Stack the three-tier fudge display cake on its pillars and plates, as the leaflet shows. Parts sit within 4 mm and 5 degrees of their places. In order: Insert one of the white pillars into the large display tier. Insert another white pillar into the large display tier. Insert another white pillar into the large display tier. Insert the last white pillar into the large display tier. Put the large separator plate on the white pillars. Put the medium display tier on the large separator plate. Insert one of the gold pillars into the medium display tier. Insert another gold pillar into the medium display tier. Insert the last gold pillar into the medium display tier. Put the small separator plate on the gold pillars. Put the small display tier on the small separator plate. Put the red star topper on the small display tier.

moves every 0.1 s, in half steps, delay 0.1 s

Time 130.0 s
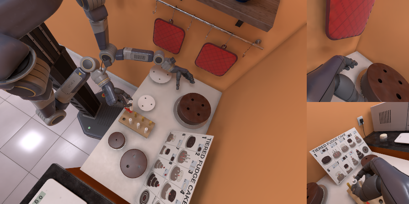C566 R491654319581559498497500400004t515533624i516559625m507545563r490542556l478542551e399666304 L572684363536556426410499456096t515512623i521394624m504394625r487393622l472396602e452667399

R598474523501482498500
R602484521500482500500
R604494520500484500500
R605498518501484498500
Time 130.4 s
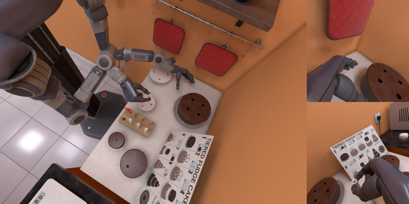C566 R514649324580559508510500401004t515533624i516559625m507545563r490542556l478542551e423668306 L572684363537556426410499456096t515512623i521394624m504394625r487393622l472396602e452667400

R605500515501484498500
R606500514500482500500
R606504514500482500500
R607508512501484498500
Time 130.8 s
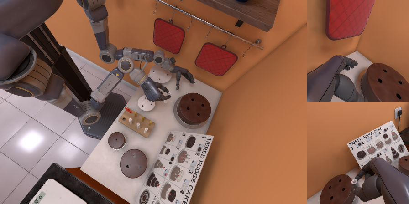C566 R537649328578559518523499403004t515533624i516559625m507545563r490542556l478542551e440665306 L572684363537556426410499456096t515512623i521394624m504394625r487393622l472396602e452667400

R607512509501484498500
R605514508500484500500
R605518505500484500500
R604522502501482498500
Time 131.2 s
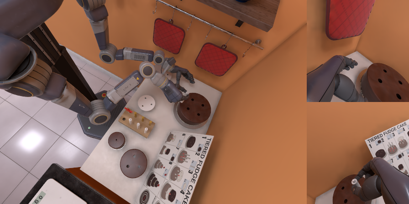C566 R561652331576559527534499406004t515533624i516559625m507545563r490542556l478542551e453659305 L572684363537556426410499456096t515512623i521394624m504394625r487393622l472396602e452667400

R604524500503482500500
R603526501503484500500e561454494
R603528501500484500500t502511497r500501500
R597530499500486500500
